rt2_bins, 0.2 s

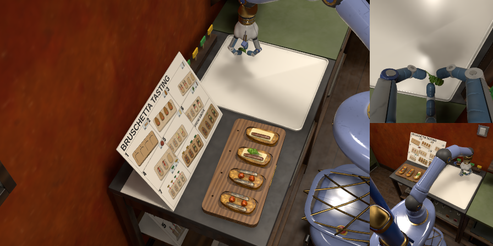R 614 -117 80, 1 4 -100, 97 -24 0, 25, tips 0 -19 132, 18 9 132, -20 10 133. Base. Camera 186 1116 1309, 31 -54 -78, -90 -43 -7

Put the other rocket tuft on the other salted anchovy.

0 107 163 128 133 127 141 236 128 128 128 128 128 128 128 128 128 128 128 128
